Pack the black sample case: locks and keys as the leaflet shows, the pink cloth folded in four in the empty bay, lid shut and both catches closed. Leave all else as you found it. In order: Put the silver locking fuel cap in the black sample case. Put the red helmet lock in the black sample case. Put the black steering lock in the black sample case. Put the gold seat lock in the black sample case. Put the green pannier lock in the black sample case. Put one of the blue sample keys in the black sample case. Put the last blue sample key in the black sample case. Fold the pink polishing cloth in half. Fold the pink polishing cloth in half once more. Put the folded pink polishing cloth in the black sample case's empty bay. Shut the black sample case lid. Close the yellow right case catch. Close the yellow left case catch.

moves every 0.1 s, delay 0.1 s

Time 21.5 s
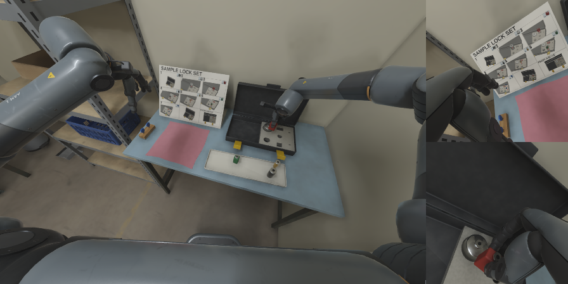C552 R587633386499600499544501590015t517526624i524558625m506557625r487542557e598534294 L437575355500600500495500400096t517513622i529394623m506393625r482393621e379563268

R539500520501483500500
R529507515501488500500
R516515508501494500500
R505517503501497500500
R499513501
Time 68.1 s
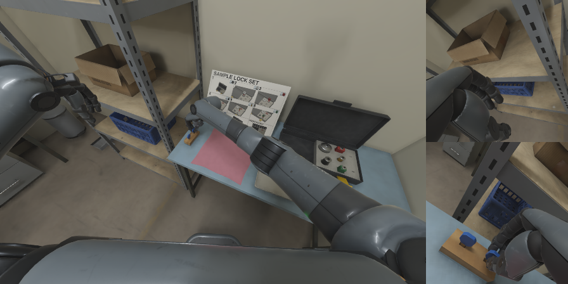C552 R472647384499600500412499548003t517534624i524555625m506553625r487540567e540583300 L405576336500600500530500404034t517478624i526428625m506428624r485428621e375571242

R500497500t502518494i500496498m500496497
R500490500t501515495i500494498m500495497r500500497
R501480500m500493497r500500497
R501471499i499492497r500500497
R509468498500502500500r500500497
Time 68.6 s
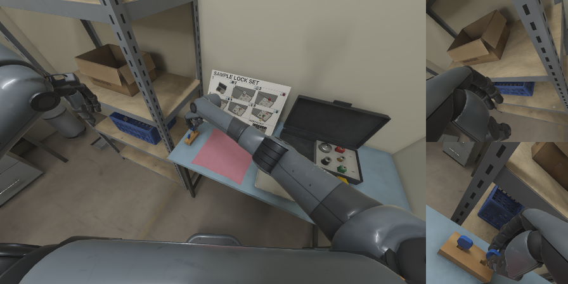C552 R473639384499600500412499548001t517538623i524556625m506554624r487540562e544583300 L405576336500600500530500404034t517478624i526428625m506428624r485428621e375571241

R521472496500505500500r500500497
R536482493499507500500
R547492491499510500500r500501498e548517489
R553499489500511500500
R555501488500511500500
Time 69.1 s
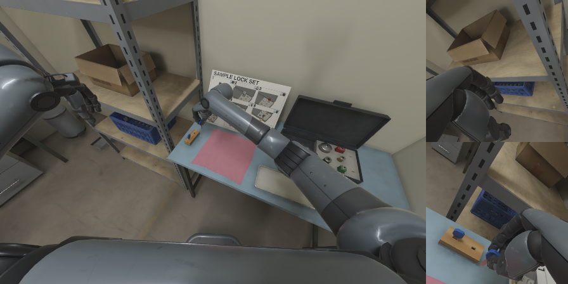C552 R493631380499600500421499561001t517537623i524556624m506554624r487541558e567591296 L405576336500600500530500404034t517478624i526428625m506428624r485428621e374571241

R554500489499511500500r500501499
R554500489499512500500
R554500490500512500500
R554500490499511500500
R554500489499511500500
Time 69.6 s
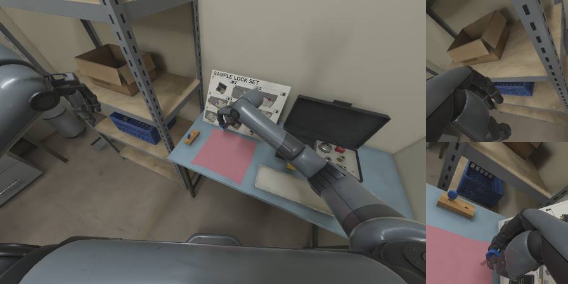C552 R523631374499600500436499577001t517537623i524556624m506554624r487542557e588597282 L405576337500600500530500404034t517478624i526428625m506428624r485428621e375571242

R554500489500511500500
R553500489500511499500
R553500490499512499500
R554500490499512500500
R554500489500511500500
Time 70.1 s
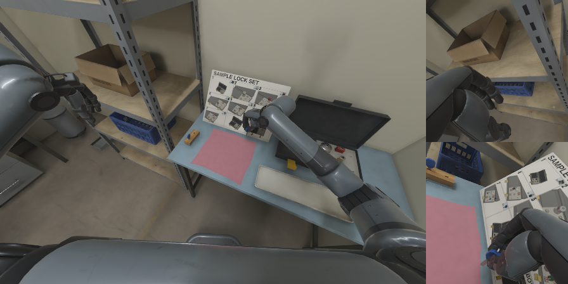C552 R552631368499600500455500589001t517537623i524556624m506554624r487542557e602597267 L405576336500600500530500404034t517478624i526428625m506428624r485428621e375571242

R554500489500511500500
R554500490500512500500
R554500489499512500500
R553500489499511499500
R553500490500511499500
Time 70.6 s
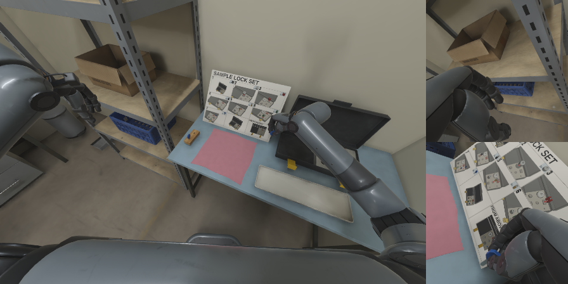C552 R579631363498600500473500596001t517537623i524556624m506554624r487542557e612594253 L405576336500600500530500404034t517478624i526428625m506428624r485428621e374571242

R554500490500512500500
R554500489500512500500
R553500489500511500500
R554500489500511499500
R554500489500512499500
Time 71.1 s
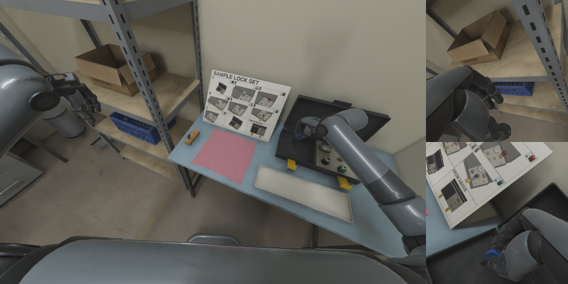C552 R609631357499600500494500600001t517537623i524556624m506554624r487542557e617590243 L405576337500600500530500404034t517478624i526428625m506428624r485428621e374571242

R554500490500512500500
R554500490500512500500
R553500489499511500500
R553500489499511499500
R554499489500512499500
